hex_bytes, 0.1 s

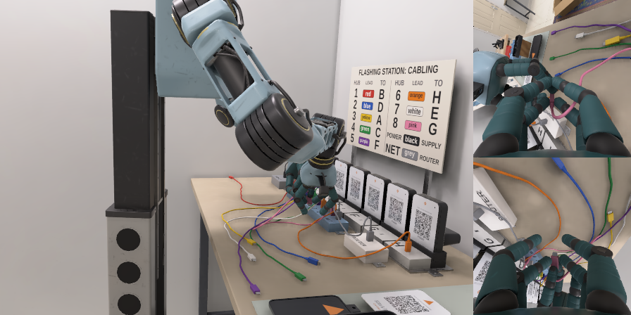R 202 292 968, 1 91 42, -100 0 1, 29, tips 19 -23 131, 19 22 131, -19 19 131, -19 -8 127. L 180 273 1006, -6 55 -83, -37 76 53, 0, tips 19 6 131, 19 -7 130, -19 -10 131, -19 10 131. Base. Camera 407, 1 18 98, 100 -3 0

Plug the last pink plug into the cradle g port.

800800800800800800A5F8008008008008008008008177FF800800800800800800800800800FFF800800800800800800800800800800800800800800800
